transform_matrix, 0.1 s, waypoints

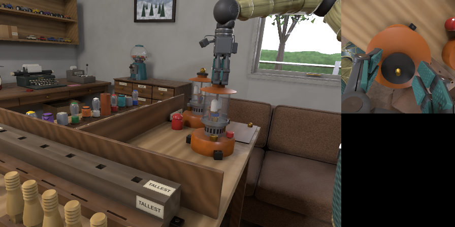R 597 -35 269, -1 -1 -100, 61 -79 0, 66. Camera 170 702 358, 64 -72 -27, -73 -68 5
matrix: 0.794 0.608 -0.008 0.597 0.608 -0.794 -0.009 -0.035 -0.012 0.002 -1.000 0.269; gripper: 0.066

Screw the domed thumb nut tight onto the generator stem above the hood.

matrix: 0.794 0.608 -0.006 0.597 0.608 -0.794 -0.008 -0.035 -0.010 0.003 -1.000 0.289
